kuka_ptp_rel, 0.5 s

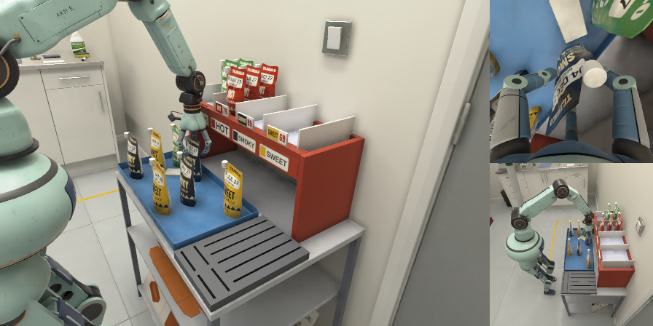R joints -18 53 91 -4 31 19, 508 170 112, 0 0 -100, 100 3 0, 52, tips 0 -34 146, 29 17 147, -29 17 147. Torso joints 306. Base. Camera 57 -773 571, 52 73 -44, 82 -58 2

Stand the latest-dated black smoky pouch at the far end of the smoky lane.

GRIP(36.2)
SET_thumb({thumb_x 0.0, thumb_y 9.2, thumb_z 0.0})
SET_index({index_x -7.1, index_y -4.8, index_z 0.1})
SET_middle({middle_x 6.6, middle_y -4.5, middle_z 0.1})
